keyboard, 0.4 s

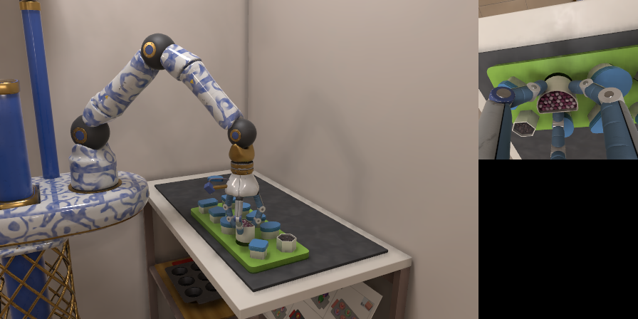R 8 466 1021, 0 100 -3, 19 3 98, 37, tips 0 -26 146, 22 13 146, -24 14 146. Base. Camera 542, 0 27 96, 100 0 0

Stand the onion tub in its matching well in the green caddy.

> d1 f14 x15
